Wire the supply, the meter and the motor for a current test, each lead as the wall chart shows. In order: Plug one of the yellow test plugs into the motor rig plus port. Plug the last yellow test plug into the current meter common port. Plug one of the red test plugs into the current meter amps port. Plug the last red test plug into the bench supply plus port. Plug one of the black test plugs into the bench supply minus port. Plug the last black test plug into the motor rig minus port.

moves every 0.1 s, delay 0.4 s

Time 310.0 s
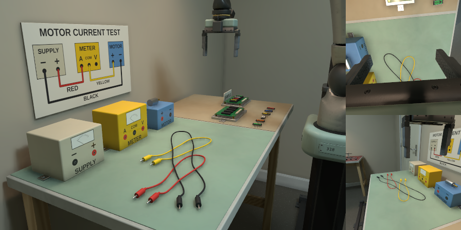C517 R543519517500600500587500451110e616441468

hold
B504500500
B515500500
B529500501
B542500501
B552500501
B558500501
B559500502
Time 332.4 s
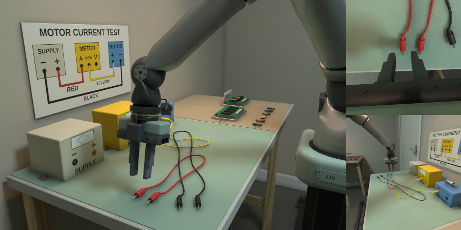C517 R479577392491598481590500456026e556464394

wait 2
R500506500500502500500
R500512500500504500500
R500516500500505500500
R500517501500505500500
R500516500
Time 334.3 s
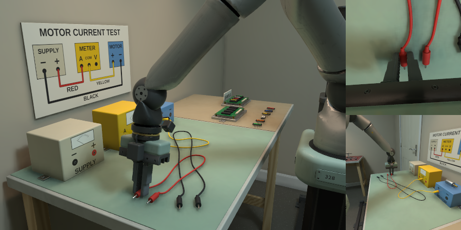C517 R479588392489598482586500449012e551469393

R500484503500503500500
R500474508500510500500
R500468514500518500500e518486496
R500470524500524500500
R500477535500528500500
R501487543500529500500
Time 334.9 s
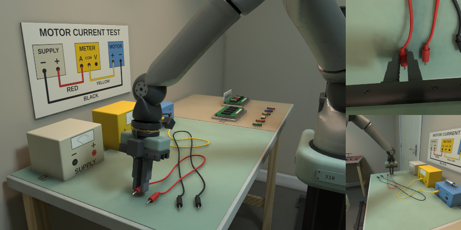C517 R479583393489598483584500446012e554466393

R501495546500529500500
R501499547500529500500
R501500548500529500500
R502500548500529500500e491507499
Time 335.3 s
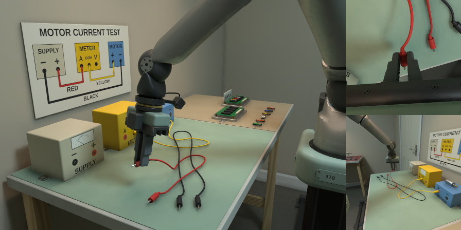C517 R479572406483598488558500418012e560461394

R501501547500529499500e489510498
R500503546501529499500e486512500
R498504546501529500500e483514501
R492509539500527501500e478520501
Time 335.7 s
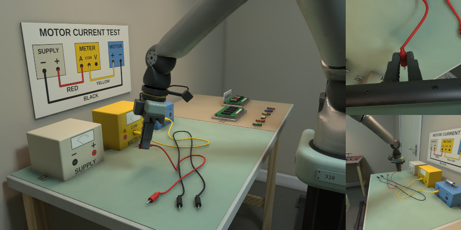C517 R479571426479598496517500401012e557462395

R486514531500523500500
R481516523501516500500
R480515515500510500500
R483510509500505500500
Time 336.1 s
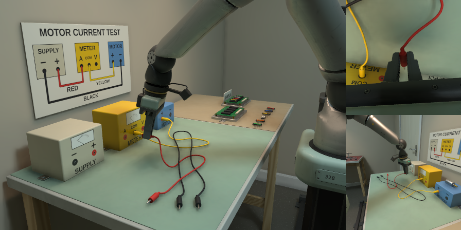C517 R478572446480598506472500404012e549469395

R488505506
R494502503
R498500502
hold
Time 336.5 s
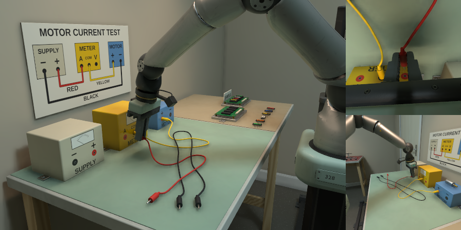C517 R470579455483598510452500412012e540479397

hold
R498500501
R495500502
R494500503
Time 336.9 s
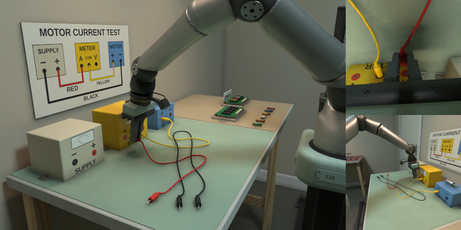C517 R468580457482598510451500413012e539480398

R495500503
R495500504500500501500
R494500504
R494500504
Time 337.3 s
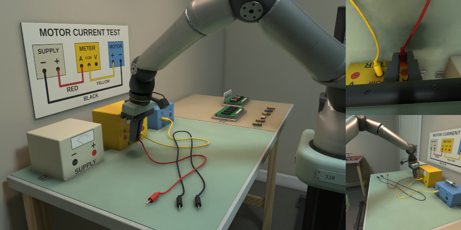C517 R466580457482598510451500413012e538481399

R492500504501500501500
R491500505
R490500505
R491500505501500502500
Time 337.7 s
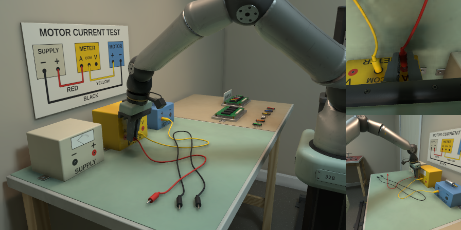C517 R464580459482598510451500413012e536483400

R494500503
hold
hold
R497500501
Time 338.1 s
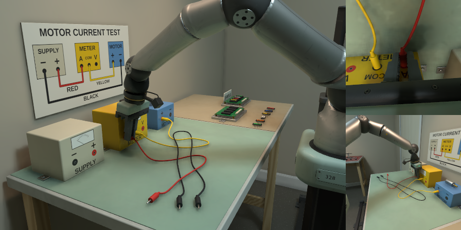C517 R462580460483598510451500413012e535484401

R500500500500500501500
hold
R501500500
hold
hold
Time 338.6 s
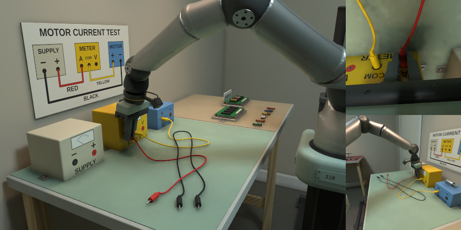C517 R462580460482598510451500413012e535484401

R501500500500500499514
hold
hold
hold
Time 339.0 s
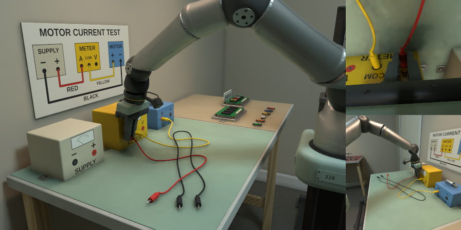C517 R462580460481598510451500413012e536483401

R501496499
R503489497
R508480491500497501500e512486491
R512472483500492500500
R515473472500485500500
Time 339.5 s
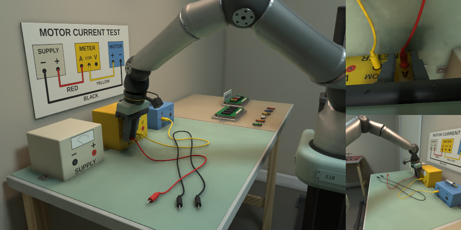C517 R463580460482598510451500413026e536483401

R515482463500477500500
R514491456500471500500
R513498453500470499500
R512501453500470499500
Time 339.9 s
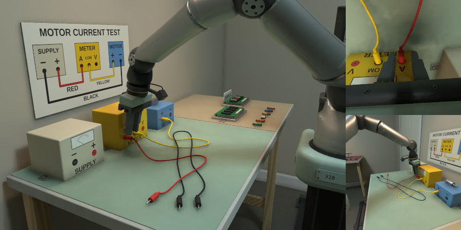C517 R467570454481598508459500409026e544474397

R512502453500470500500
R512502453500470500500e517489496
R512501453500470500500e514491495
R512502452500470500500
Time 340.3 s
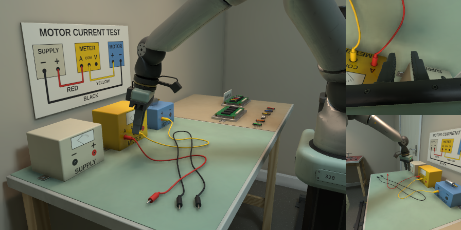C517 R473567435479598500501500400026e555464395

R513503453500470499500
R513506456500471499500
R511508460500474500500
R510512466500478500500
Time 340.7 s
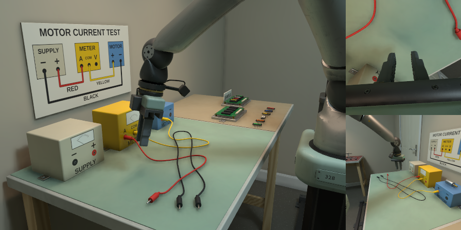C517 R478567417481598492541500409026e560460394

R509515472499482500500
R507515480499488500500
R505513487
R503509493500499500500
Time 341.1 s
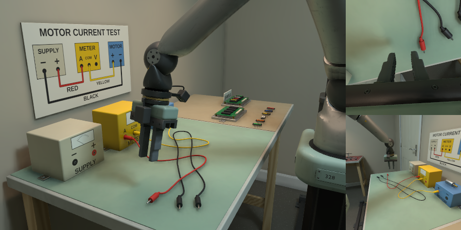C517 R484570395487598484578501438026e563459393

R501503497
hold
hold
hold
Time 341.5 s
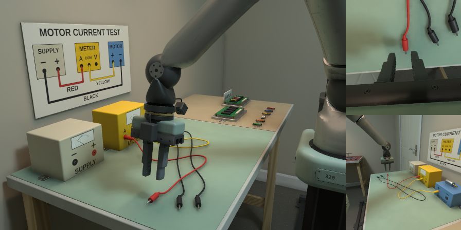C517 R487577387489598482587500450026e562460392

R500506500
R500512500
R499516500
R500517500
R500516500
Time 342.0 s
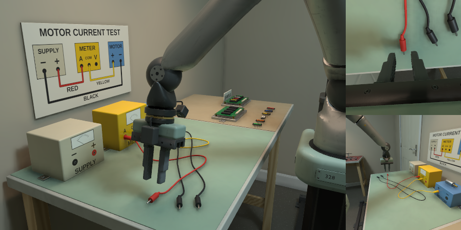C517 R487577387489598482587500450026e561461391

R500513500e494508496
R500509500
R500507500
hold
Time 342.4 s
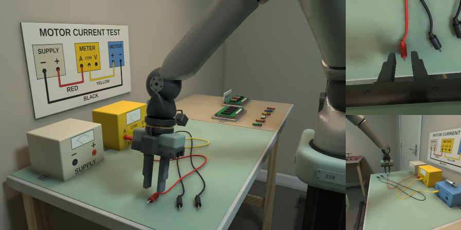C517 R487584387489598482587500450026e557464391

hold
hold
R500500500500500500474
hold
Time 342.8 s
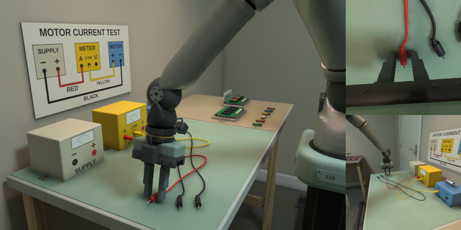C517 R487588387489598482587500450026e556466390

hold
hold
hold
hold
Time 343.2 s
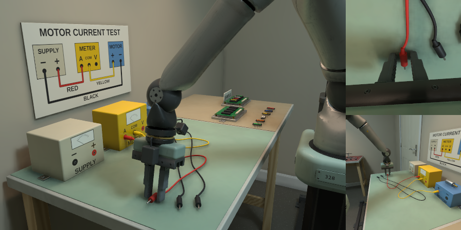C517 R487588387489598482587500450012e556466390

R499493501
R498485502500503500500
R496477505500510500500
R494474507500518500500
R490474513500525500500
R486476518500528500500
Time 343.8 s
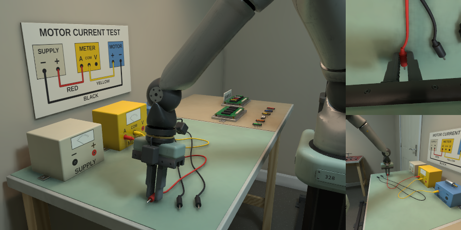C517 R487586387489598482586500450012e557464390

R482483523500529500500
R479491527500529500500
R478497529500529500500e488514490
R478499530500529500500e486517489
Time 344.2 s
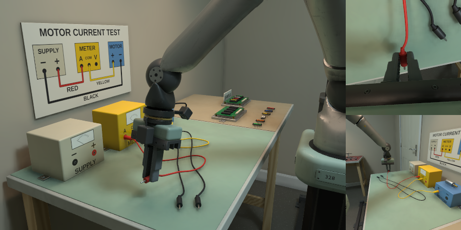C517 R483575392484598486567500426012e563461389

R479500528500529500500e484518491
R479502529500529500500e482519492
R478504528500529500500e480523493
R477507526500529500500
